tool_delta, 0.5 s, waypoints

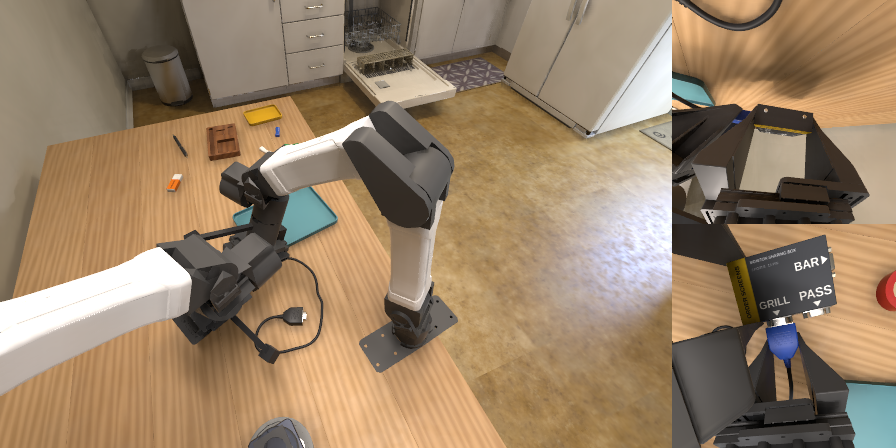R -199 572 335, -32 89 -32, -72 -1 70, 33. L -219 570 268, -50 75 43, -68 -3 -73, 65. Camera 641, 0 76 64, 100 0 0

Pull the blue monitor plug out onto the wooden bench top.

R499499501500500499490 L501502500500500504490
